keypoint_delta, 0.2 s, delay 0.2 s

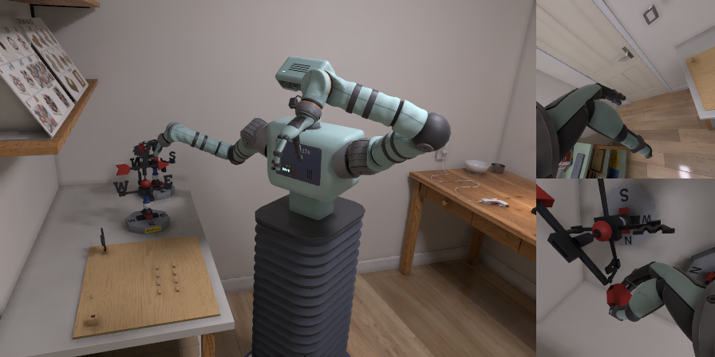R -557 548 1831, -98 1 18, 1 100 -3, 35, tips 12 15 104, 18 62 105, 4 63 105. L 61 306 961, 0 100 0, 63 0 78, 81, tips 13 10 103, 18 -89 104, 3 -90 105. Base. Camera 807, 1 34 94, 100 -4 0

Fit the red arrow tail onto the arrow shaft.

R503499511498514488497485487t502519496i499488498m500494498 L500500500500500500500500500
